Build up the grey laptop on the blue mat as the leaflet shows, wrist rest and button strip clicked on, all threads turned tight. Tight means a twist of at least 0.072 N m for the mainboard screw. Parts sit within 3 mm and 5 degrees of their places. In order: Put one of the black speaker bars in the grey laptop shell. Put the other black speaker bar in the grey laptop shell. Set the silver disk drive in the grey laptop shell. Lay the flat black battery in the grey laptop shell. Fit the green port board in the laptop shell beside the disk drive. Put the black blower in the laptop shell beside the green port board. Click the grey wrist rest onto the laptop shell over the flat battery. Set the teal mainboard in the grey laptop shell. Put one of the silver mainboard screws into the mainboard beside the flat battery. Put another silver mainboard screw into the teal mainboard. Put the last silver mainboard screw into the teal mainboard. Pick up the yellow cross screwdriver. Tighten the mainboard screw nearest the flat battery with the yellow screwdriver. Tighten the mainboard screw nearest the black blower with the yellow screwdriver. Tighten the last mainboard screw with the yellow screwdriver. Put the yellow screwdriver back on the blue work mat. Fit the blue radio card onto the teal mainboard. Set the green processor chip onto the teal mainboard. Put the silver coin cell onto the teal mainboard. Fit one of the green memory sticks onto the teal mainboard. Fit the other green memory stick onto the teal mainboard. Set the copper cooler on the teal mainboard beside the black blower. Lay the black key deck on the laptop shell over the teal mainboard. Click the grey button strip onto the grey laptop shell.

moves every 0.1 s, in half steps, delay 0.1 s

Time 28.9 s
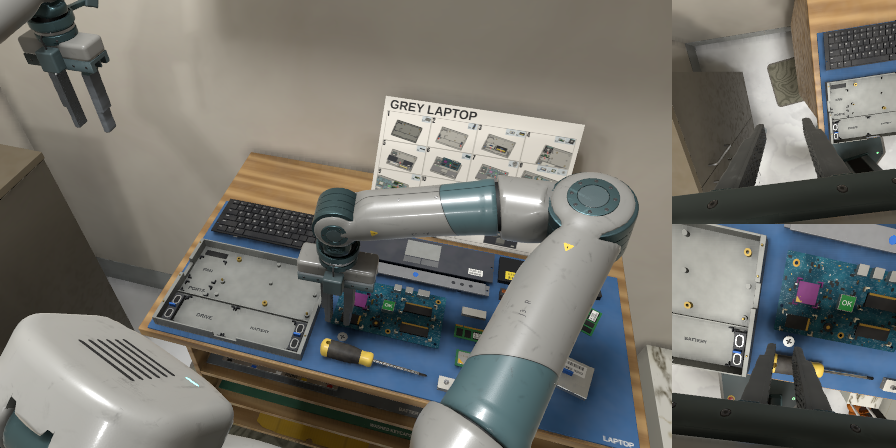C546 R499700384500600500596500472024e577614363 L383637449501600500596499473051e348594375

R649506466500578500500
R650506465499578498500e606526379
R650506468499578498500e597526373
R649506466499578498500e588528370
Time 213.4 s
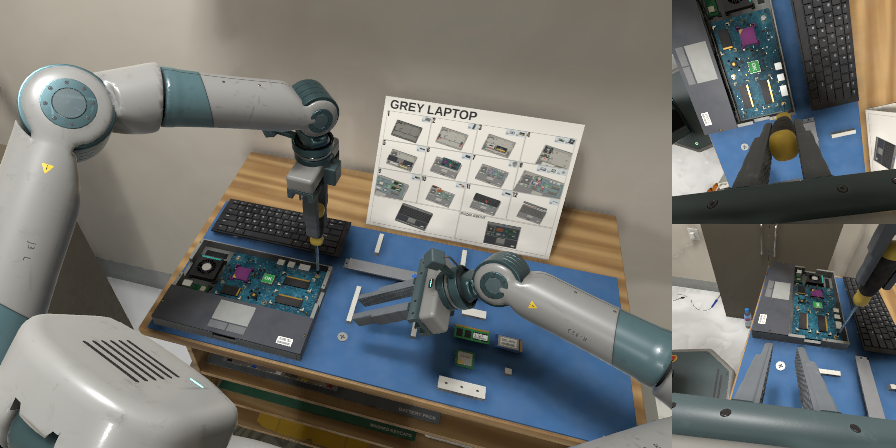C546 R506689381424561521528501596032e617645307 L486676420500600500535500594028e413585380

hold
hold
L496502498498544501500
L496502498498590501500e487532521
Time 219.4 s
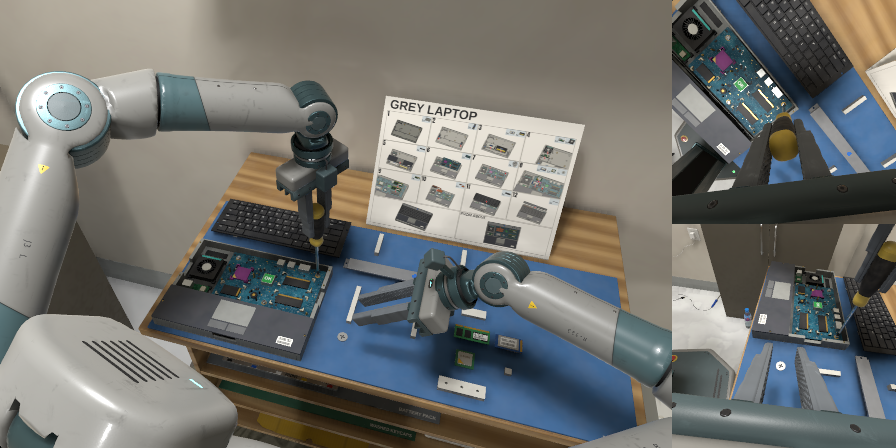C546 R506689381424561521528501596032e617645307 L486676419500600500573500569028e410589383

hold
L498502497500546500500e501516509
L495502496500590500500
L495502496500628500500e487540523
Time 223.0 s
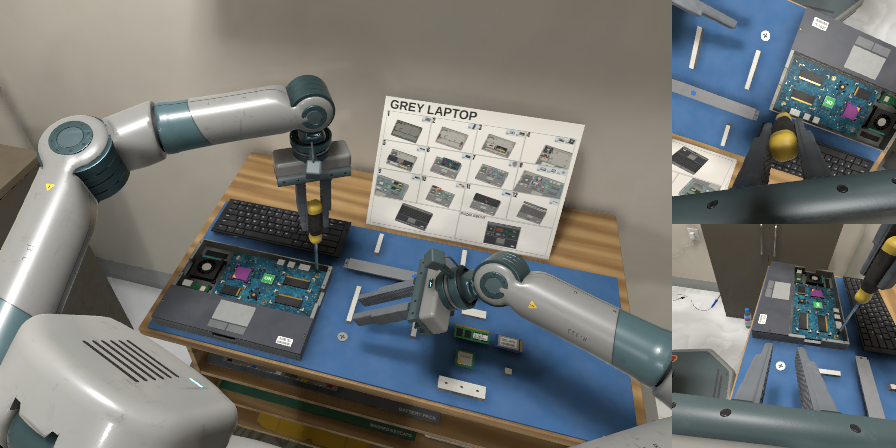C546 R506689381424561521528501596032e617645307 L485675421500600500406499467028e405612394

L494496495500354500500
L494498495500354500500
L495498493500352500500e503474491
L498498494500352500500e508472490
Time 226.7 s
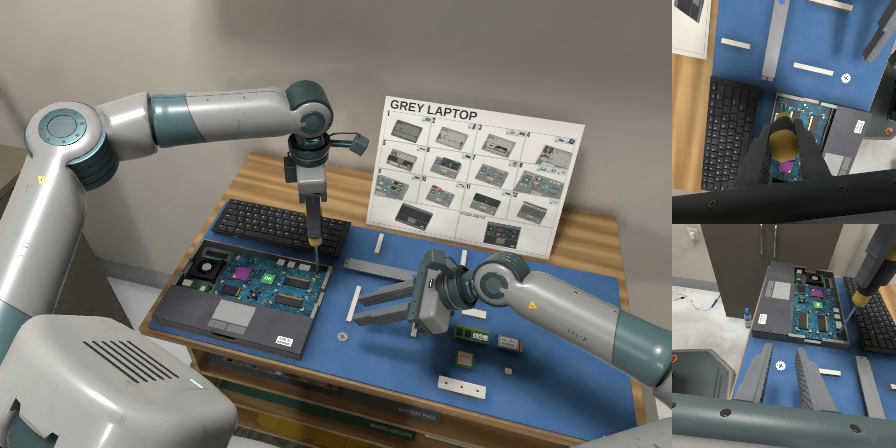C546 R506689381424561521528501596032e617645307 L485676420500600500499500400028e404606392

L498502501500650500500
L498502501500650500500e510532510
L500502500500648500500
L500502500500648500500
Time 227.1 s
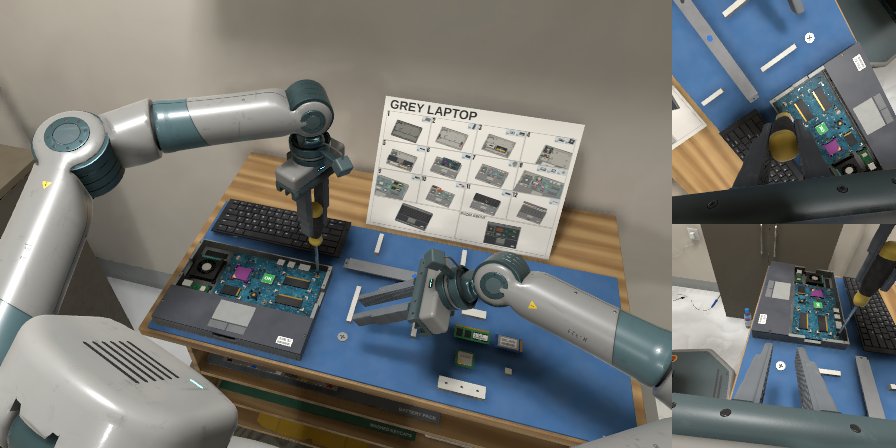C546 R506689381424561521528501596032e617645307 L485676421500600500427500432028e404611393

L502502499500648500500e512528507
L502502499500650500500
L501502497500650500500
L501502497500650500500e508522504
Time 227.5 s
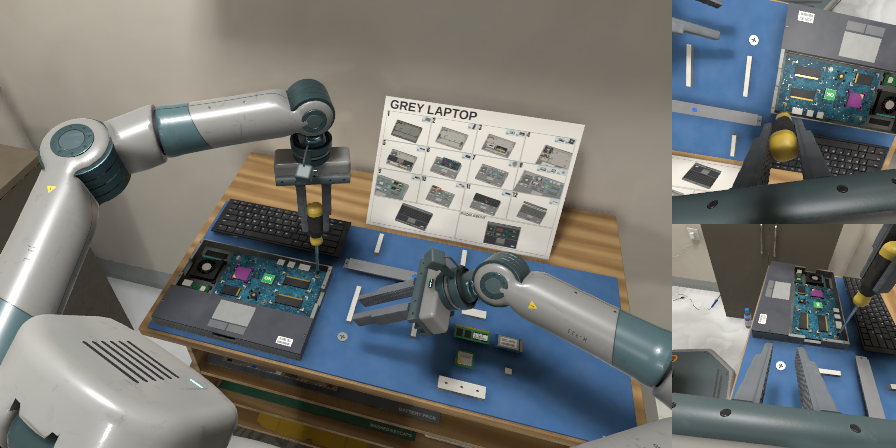C546 R506689381424561521528501596032e617645307 L486676421500600500400500505028e405614394

L499500496500642500500
L499494496500604500500
L498488497500554500500
L496486498500482500500
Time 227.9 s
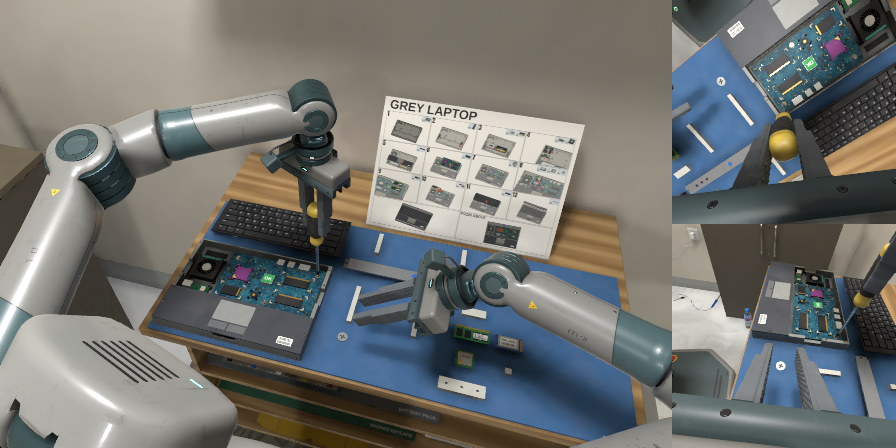C546 R506689381424561521528501596032e617645307 L486676421500600500431500572028e405617395

L496488501500420500500e505488497
L496492501500378500500e501482494
L494496502500360500500e501478494
L493496500500356500500
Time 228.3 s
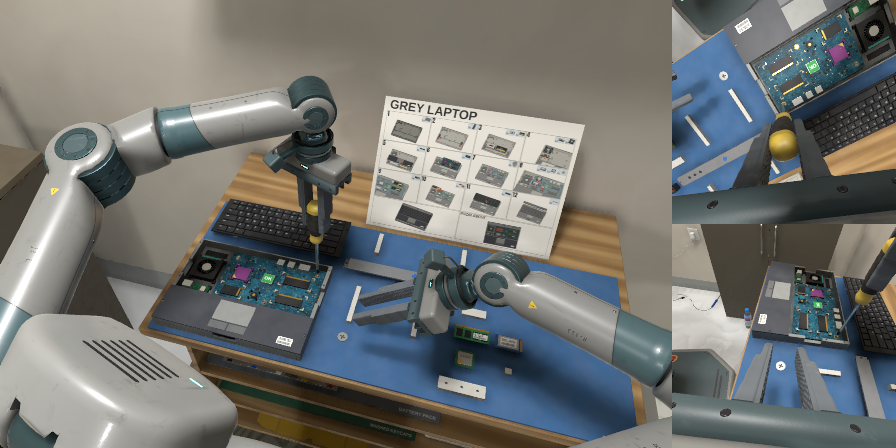C546 R506689381424561521528501596032e617645307 L486675421500600500415500553028e405615394

L492498498501354502500
L492498496500354500500e501480494
L494498495501354502500e502476492
L495496496500354500500e502474492
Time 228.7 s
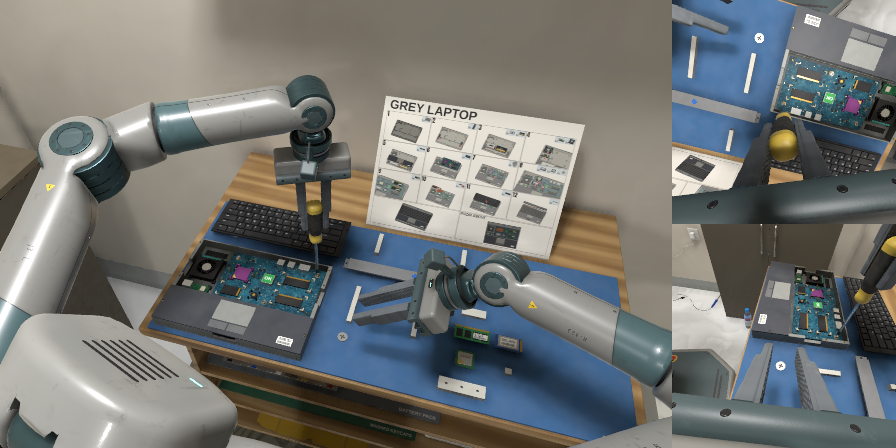C546 R506689381424561521528501596032e617645307 L485675421500600500403500476028e405612394

L495496493500354500500
L497496495500354500500
L495498493500354500500e504476492
L497498495500352500500e508472490
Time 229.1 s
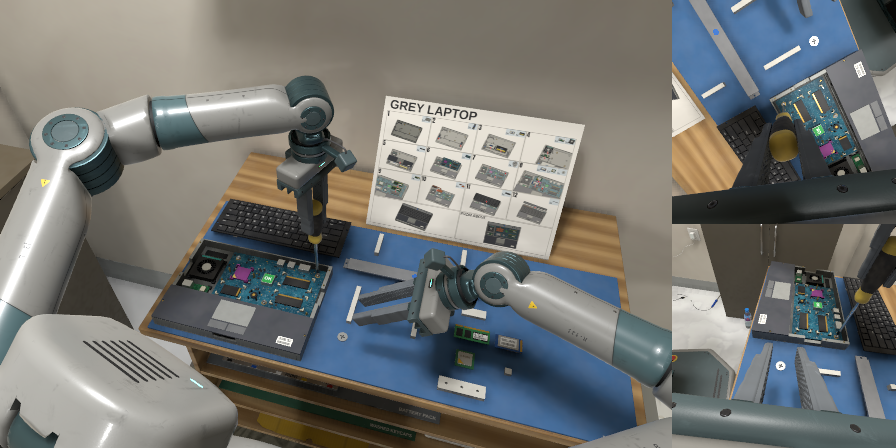C546 R506689381424561521528501596032e617645307 L485675420500600500449500414028e404608392

L498498494500352500500
L498496494500352500500e511470488
L498498494500354500500
L498496494500354500500e514468485
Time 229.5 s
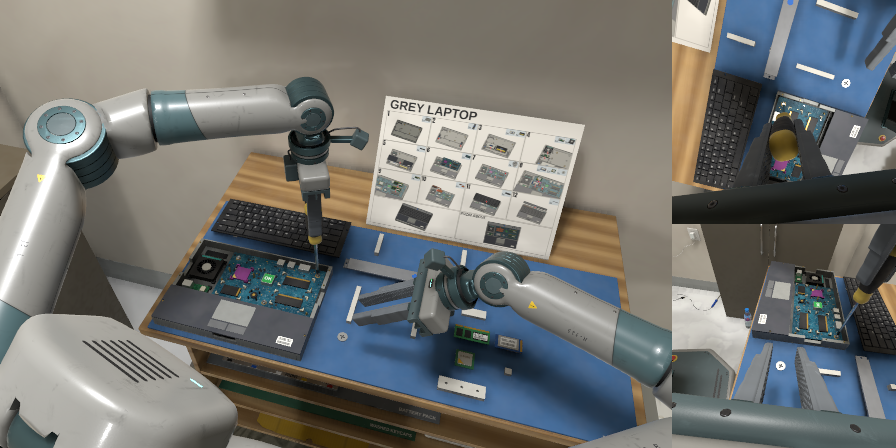C546 R506689381424561521528501596032e617645307 L485675420500600500527500404028e405603391

L499498496500354500500
L501496494500352500500e518466483
L502498496500352500500
L502496499500352500500e523464480
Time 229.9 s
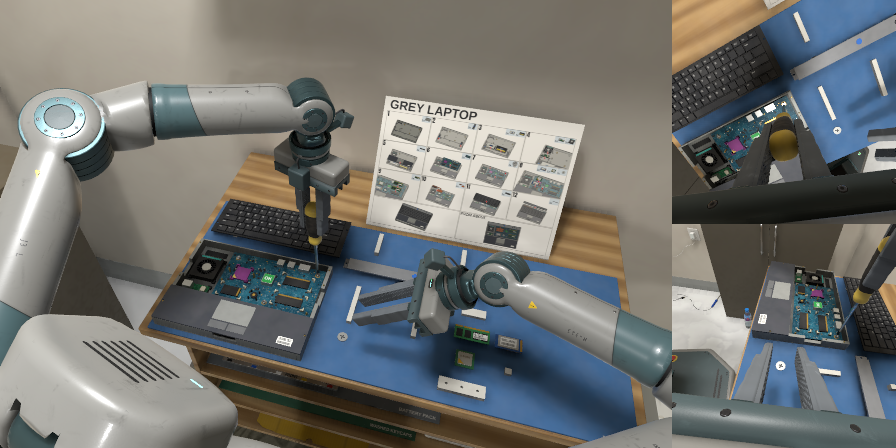C546 R506689381424561521528501596032e617645307 L485675419500600500588500452028e406598388

L502498499500354500500
L502496499500354500500
L502498499500360500500e524468479
L500504500502398499500
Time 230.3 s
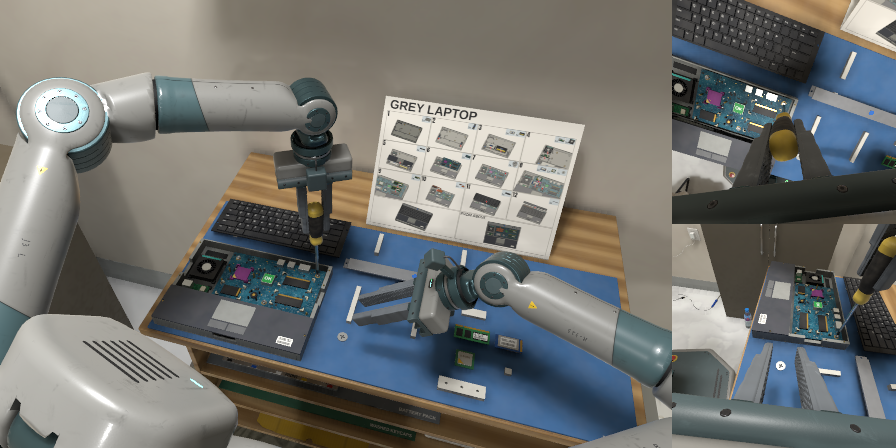C546 R506689381424561521528501596032e617645307 L486675419500600500595500530028e409592385

L499512498502440499500
hold
hold
hold
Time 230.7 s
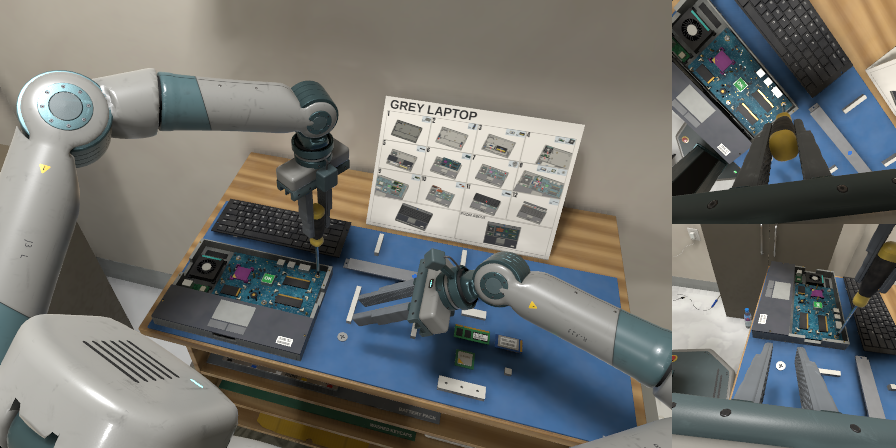C546 R506689381424561521528501596032e617645307 L486676419500600500573500568028e411589383

hold
L498502497500546500500
L495502496500590500500e491532518
L495502496500628500500
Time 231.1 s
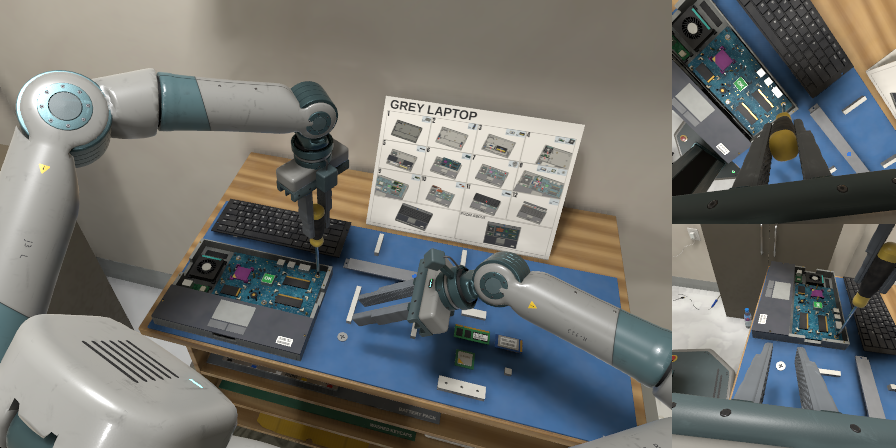C546 R506689381424561521528501596032e617645307 L486676419500600500575500567028e411589383

L493502497499642498500e484544526
L493502497500648500500
L493502497500648500500
L493502497500648500500e489544522
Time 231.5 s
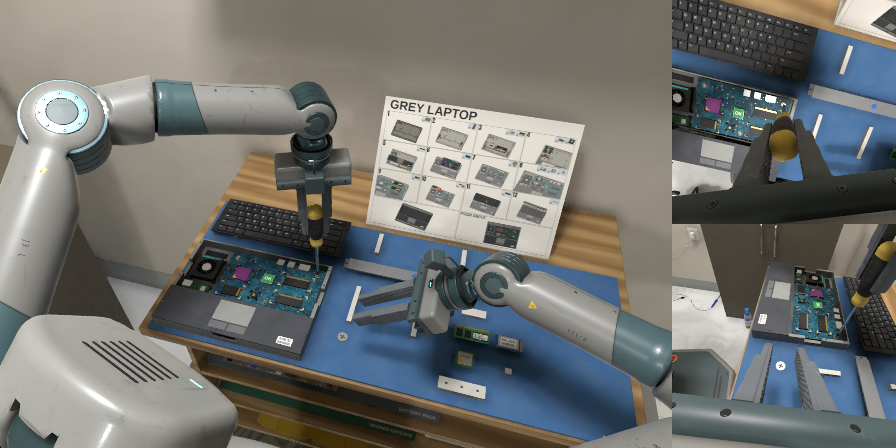C546 R506689381424561521528501596032e617645307 L486676419500600500600500502028e408594386

L493502500500648500500
L494502502498650501500e495542518
L494502502498650501500
L494502502498650501500e499540516
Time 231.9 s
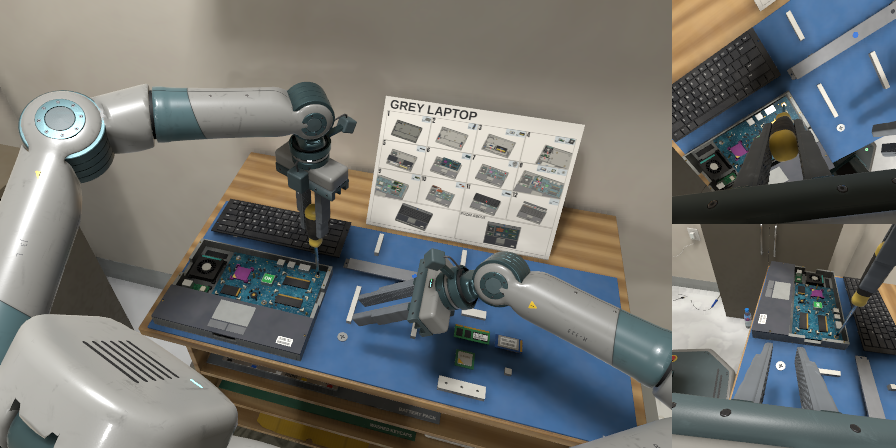C546 R506689381424561521528501596032e617645307 L485676419500600500563500423028e405602390

L494502502500648500500
L496502501500648500500e499536513
L497502502500648500500
L498502501500650500500e508534512
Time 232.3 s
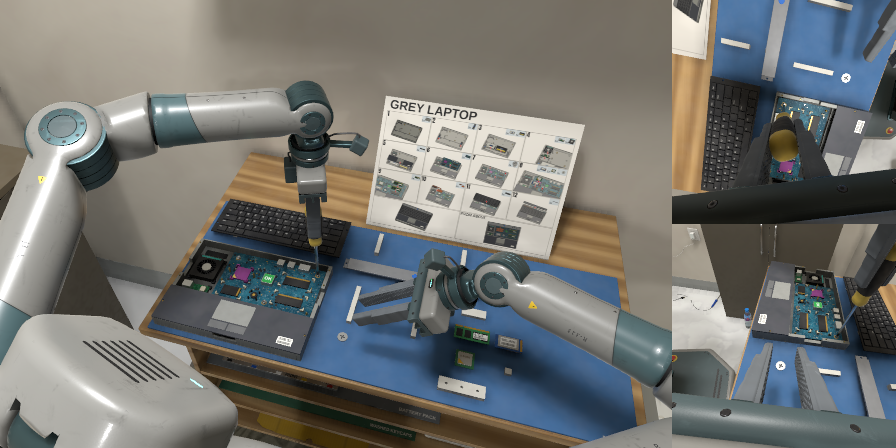C546 R506689381424561521528501596032e617645307 L485676420500600500498500400028e404606392

L499502503500650500500
L498502501500650500500e508530509
L500502500500648500500
L500502500500648500500e509526506
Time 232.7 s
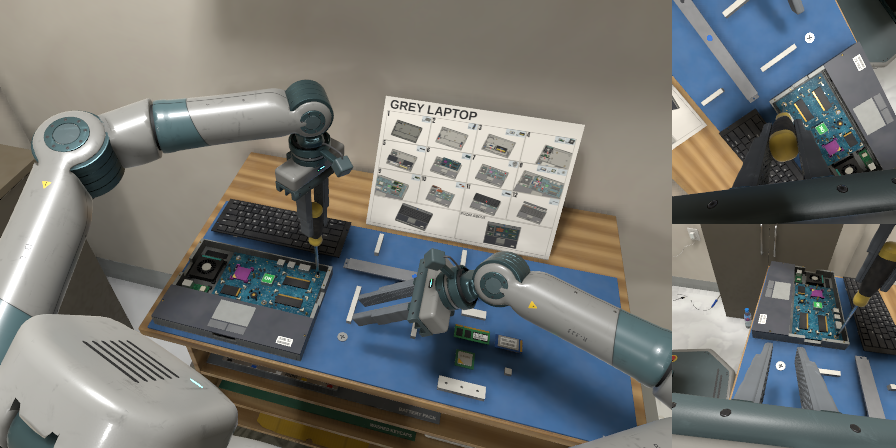C546 R506689381424561521528501596032e617645307 L485676421500600500427500432028e404611393

L502502499500648500500
L502502499500650500500
L501502497500650500500e512526507
L501502497500650500500
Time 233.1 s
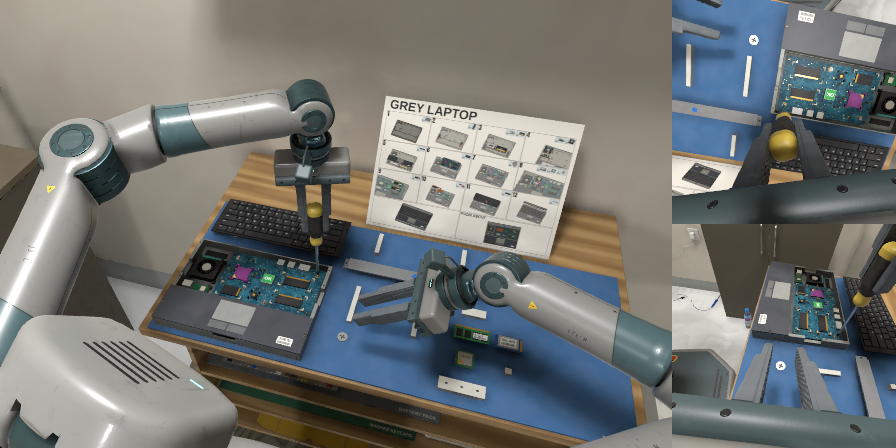C546 R506689381424561521528501596032e617645307 L486676421500600500400500505028e404614394

L499500496500642500500
L499494496500604500500e508510502
L498488497500554500500
L496486498500482500500
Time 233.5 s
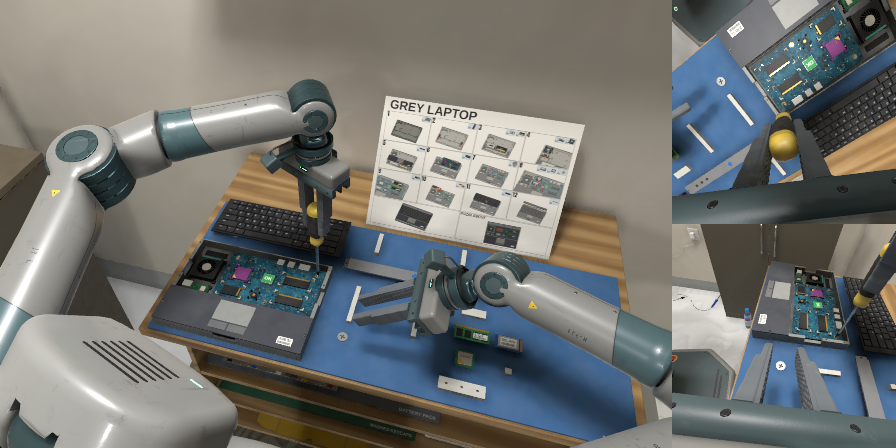C546 R506689381424561521528501596032e617645307 L486676421500600500431500572028e405617395

L494488499501420502500
L494492499501378502500e504484495
L496496501500360500500e501482494
L494496499500356500500
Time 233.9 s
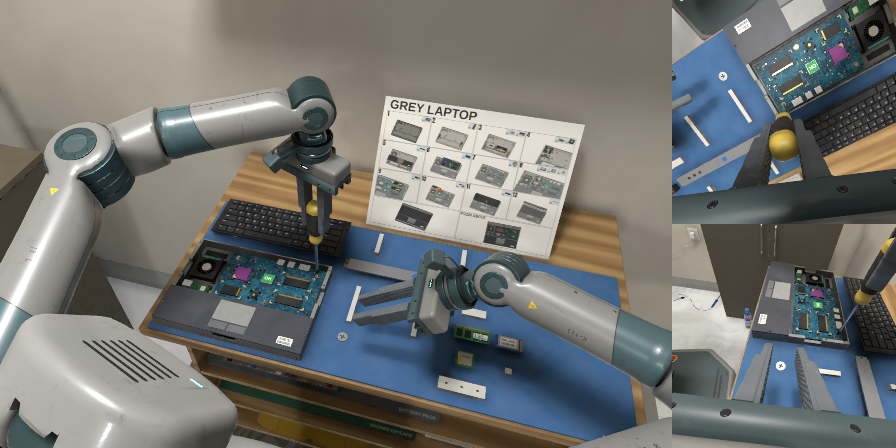C546 R506689381424561521528501596032e617645307 L486675421500600500415500553028e405616394

L494496499500354500500e501480494
L493498497500354500500
L493498497501354502500e499476491
L494498495501354502500
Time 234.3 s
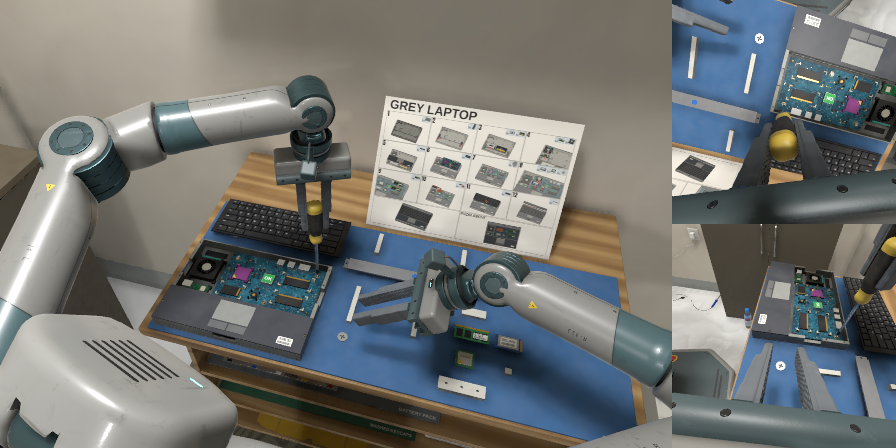C546 R506689381424561521528501596032e617645307 L485675421500600500406500467028e404611393

L494496495500354500500
L495496493500354500500e503472491
L495496493500352500500
L495498493500352500500
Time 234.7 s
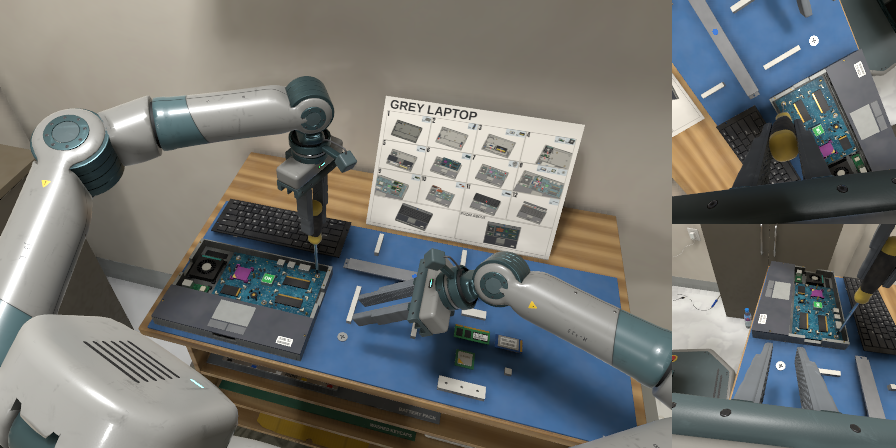C546 R506689381424561521528501596032e617645307 L485675420500600500449500414028e404608392

L498498494500352500500e508474490
L498498494500354500500
L501496494500354500500e513468487
L501496494500354500500
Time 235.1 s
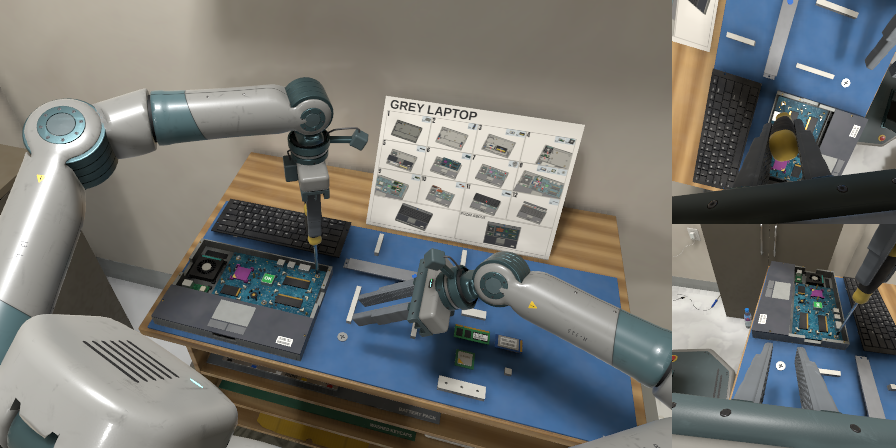C546 R506689381424561521528501596032e617645307 L485675420500600500527500404028e404603391

L501498494500352500500e516466484
L501498494500352500500
L501498497500352500500e521466481
L502496499500354500500
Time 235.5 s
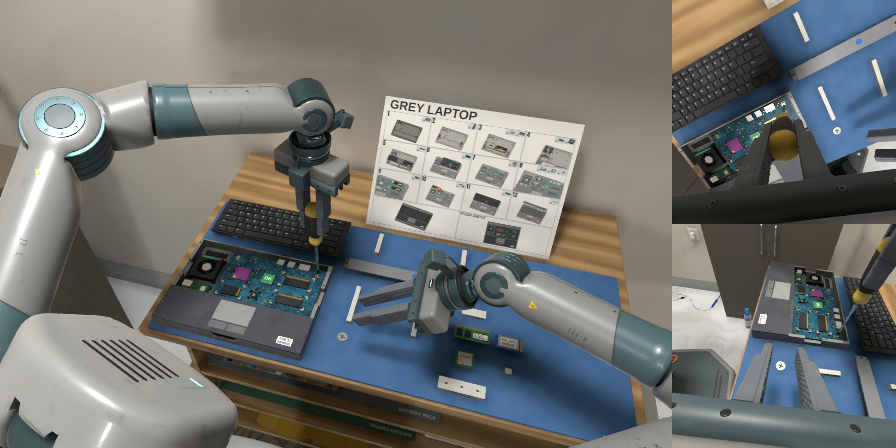C546 R506689381424561521528501596032e617645307 L485675419500600500592500461028e407596387

L502496499500354500500e524466479
L502496499500354500500
L502498499500360500500e526466478
L500506500500398500500
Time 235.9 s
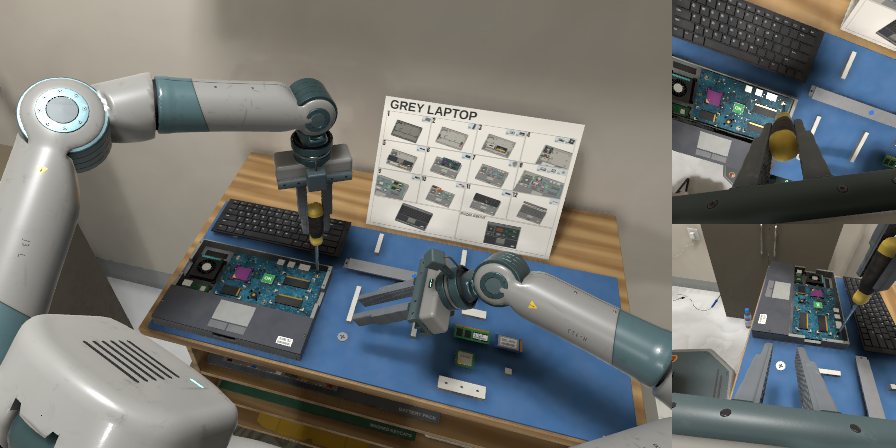C546 R506689381424561521528501596032e617645307 L486675419500600500595500530028e409592385

L500512500502440499500
L497512499
hold
hold
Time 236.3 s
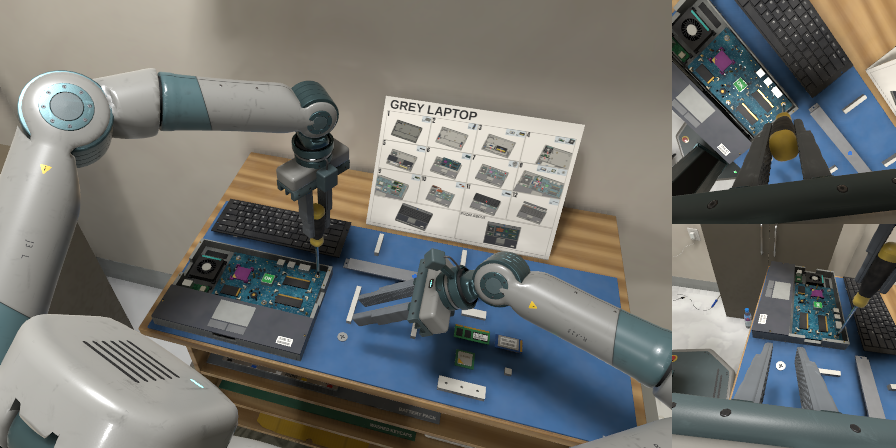C546 R506689381424561521528501596032e617645307 L486676419500600500573500568028e411589383

hold
hold
L498502497500546500500
L495502496500590500500e491532518
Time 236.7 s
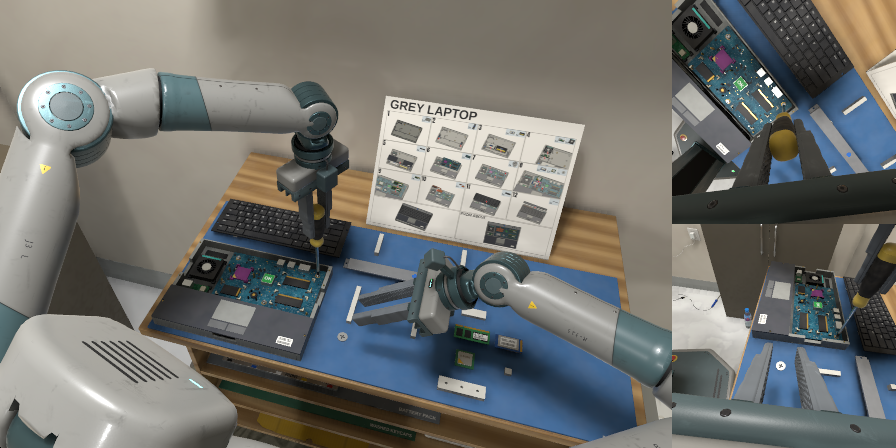C546 R506689381424561521528501596032e617645307 L486676419500600500572500569028e411589383

L495502496500628500500
L493502497499642498500e481544525
L493502497499648498500
L493502497499650498500
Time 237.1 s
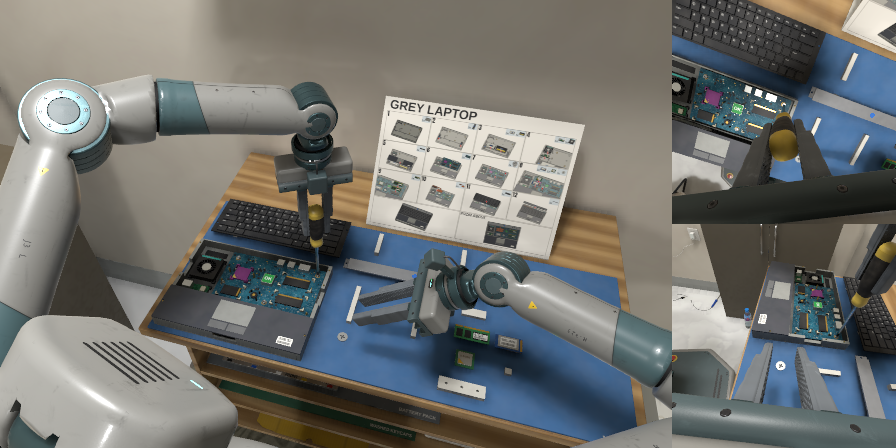C546 R506689381424561521528501596032e617645307 L486676419500600500599500512028e409593385

L493502497500650500500e487544523
L493502500500650500500
L493502500500650500500e491540518
L493502500500650500500
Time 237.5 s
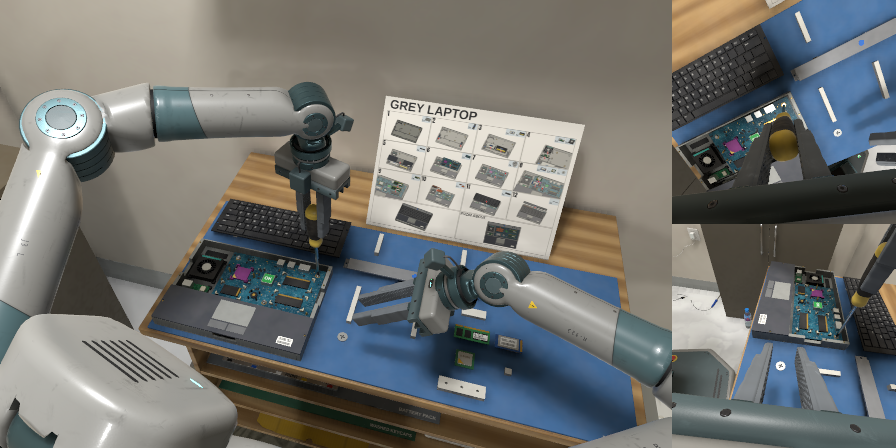C546 R506689381424561521528501596032e617645307 L485676419500600501577500437028e406599389

L494502502500648500500e496540515
L494502502498648501500
L497502502498648501500e503536512
L497502502498650501500
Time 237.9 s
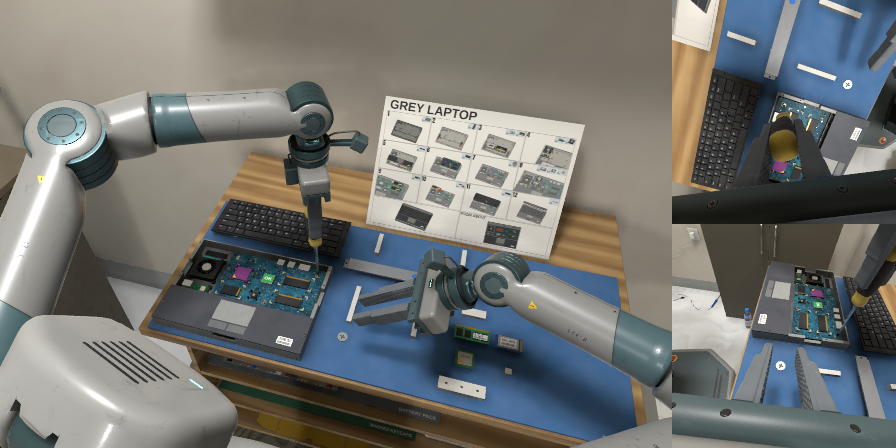C546 R506689381424561521528501596032e617645307 L485676420500600500499500400028e404606392

L497502502500650500500e505532511
L498502501500650500500
L498502501500650500500
L498502501500650500500e507534510
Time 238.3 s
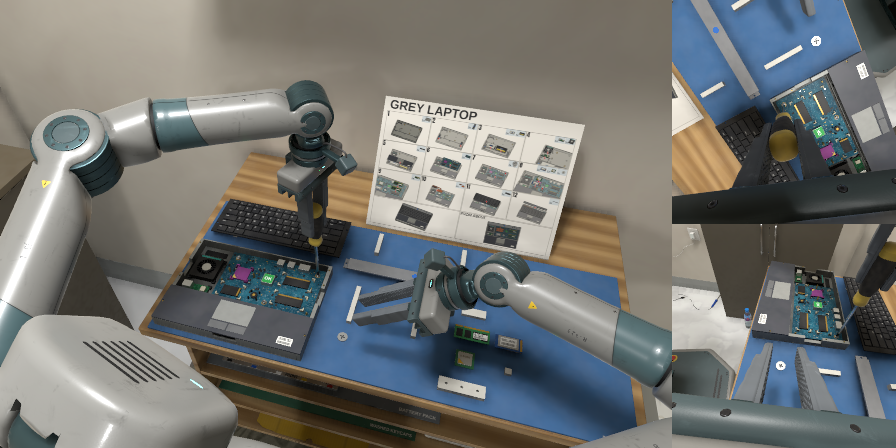C546 R506689381424561521528501596032e617645307 L485676421500600500434500425028e404609393

L500502500500650500500
L500502500500648500500e509524506
L502502499500648500500
L502502499500650500500e511522505
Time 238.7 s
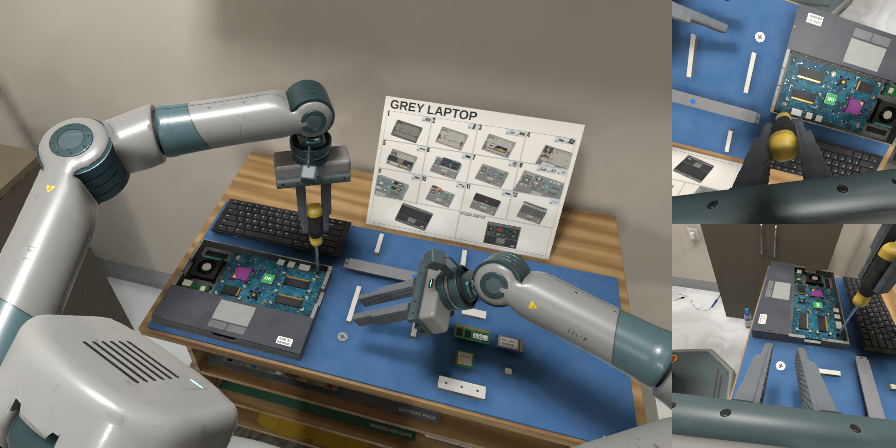C546 R506689381424561521528501596032e617645307 L485676421500600500400500495028e404614394

L501502497500650500500
L501500497500642500500
L499494496500604500500
L498488497500554500500
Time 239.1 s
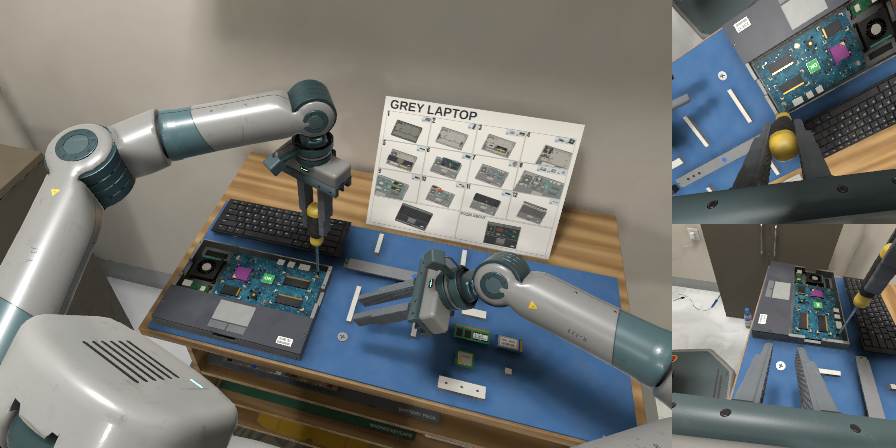C546 R506689381424561521528501596032e617645307 L486676421500600500430500572028e405617395

L496486498502482499500e506488498
L494488499500420500500e501480494
L493492500500378500500e501478494
L493496500500360500500e501480494
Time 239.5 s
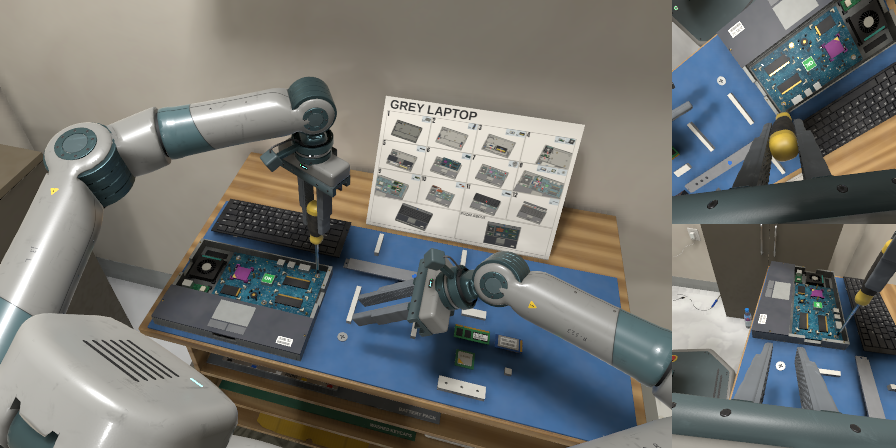C546 R506689381424561521528501596032e617645307 L486675421500600500420500560028e405616395

L493496500500354500500
L493498497500352500500
L494498495500352500500e501480494
L494498495501352502500e502476492
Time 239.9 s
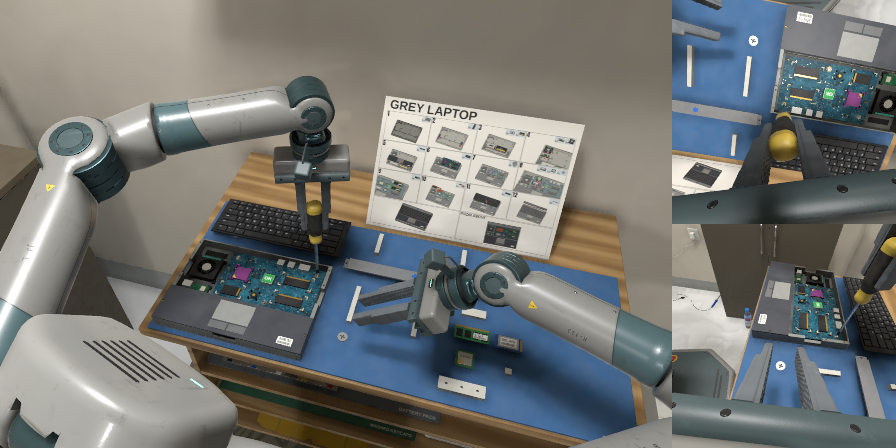C546 R506689381424561521528501596032e617645307 L485675421500600500401500485028e404613394

L495496496501352502500e504476492
L494496495500352500500e504476492
L497496495500352500500e504476492
L495498493500352500500
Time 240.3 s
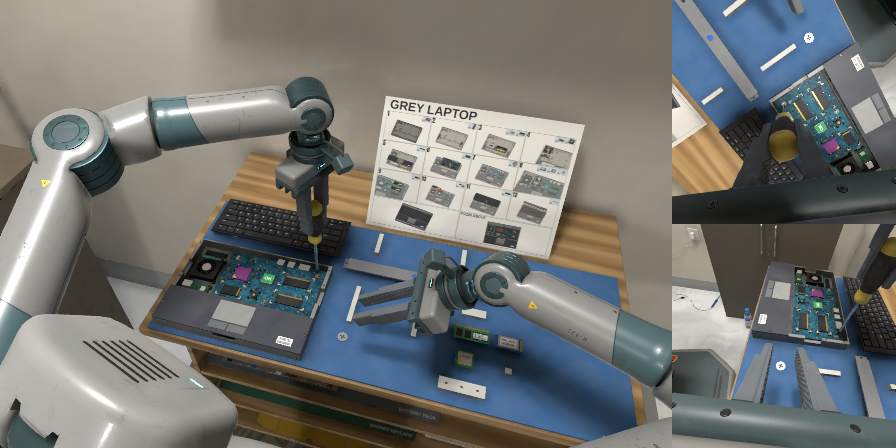C546 R506689381424561521528501596032e617645307 L485675420500600500442500418028e404609393

L497498492500352500500e508474490
L498498494500350500500e508470487
L498496494500350500500
L501498494500358500500
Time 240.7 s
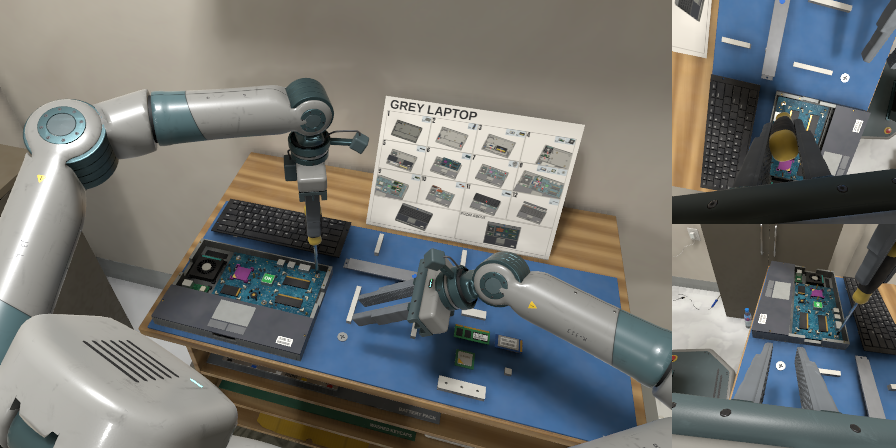C546 R506689381424561521528501596032e617645307 L485675420500600500520500402028e404604391

L499504496500396500500e512484492
L498512497
L498512497
hold
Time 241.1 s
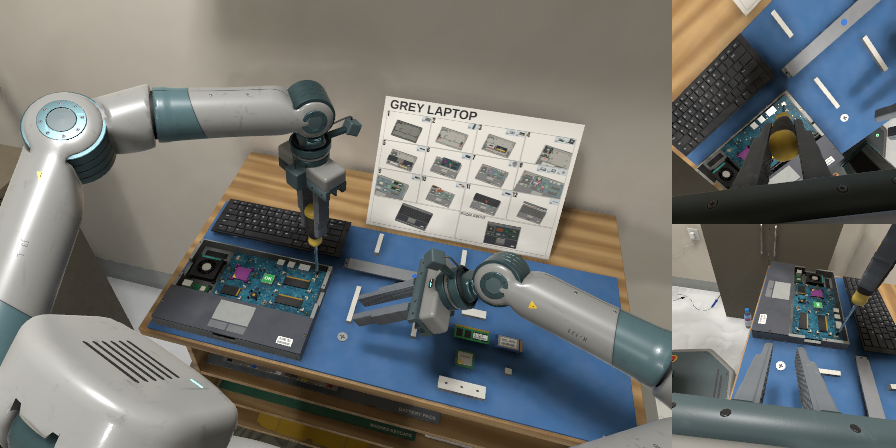C546 R506689381424561521528501596032e617645307 L485676419500600500568500426028e405600389

hold
hold
L497502499498538501500
L496502501498578501500e500526510
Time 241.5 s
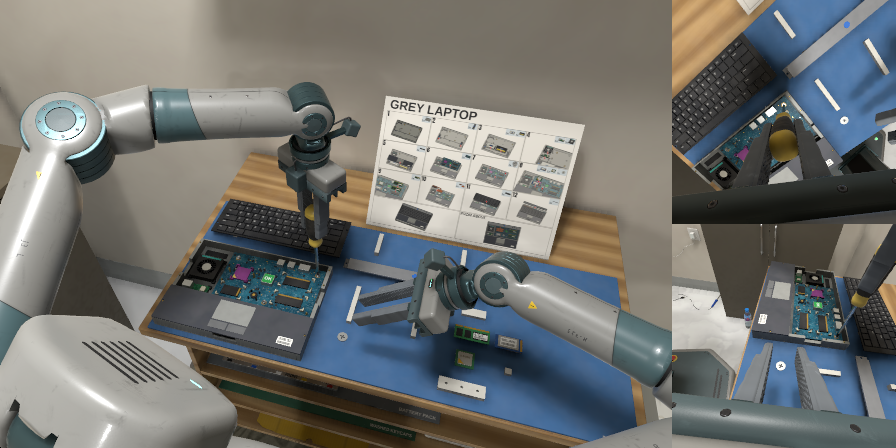C546 R506689381424561521528501596032e617645307 L485676419500600500568500427028e405600389

L496502501499610498500
L496502501499624498500e496532512
L496502501499628498500
L498502501500630500500
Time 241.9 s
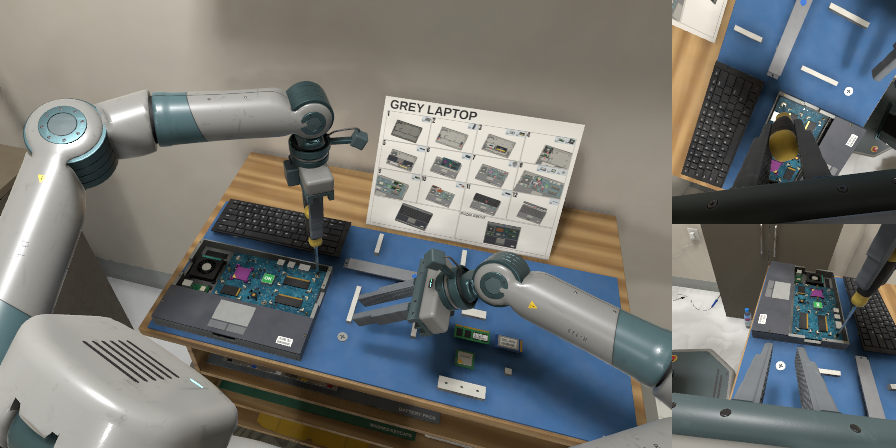C546 R506689381424561521528501596032e617645307 L485676420500600500520500402028e404604391

L498502501500630500500e505532511
L498502501500630500500
L498502501500630500500
L498502501500630500500e506528508
